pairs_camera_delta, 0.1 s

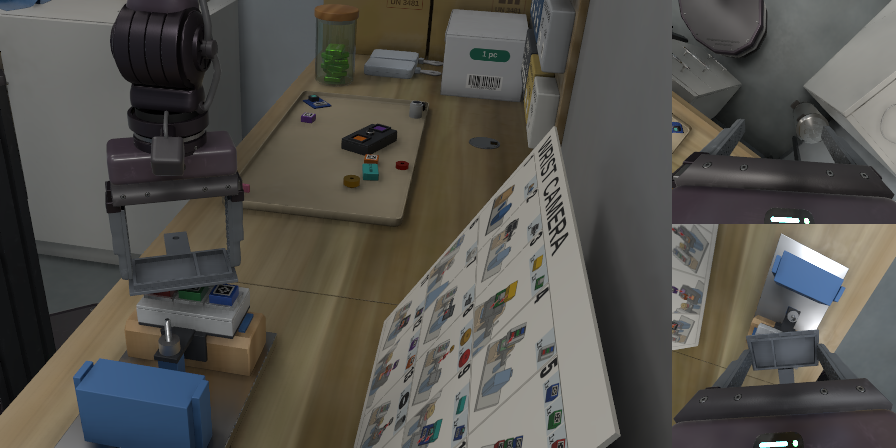R -151 33 694, -3 88 48, -96 11 -26, 92. L -335 -586 1654, -3 88 47, -48 -43 77, 110. Base. Camera 1251, 3 -88 -47

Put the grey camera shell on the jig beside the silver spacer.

R: position x=-6 y=+11 z=-24 rotation rx=-0.3 ry=+7.9 rz=+4.3 grip=-10 | L: position x=+0 y=+0 z=+0 rotation rx=+0.1 ry=+0.0 rz=+0.0 | base forward=+0 left=+0 turn_left=+0.0
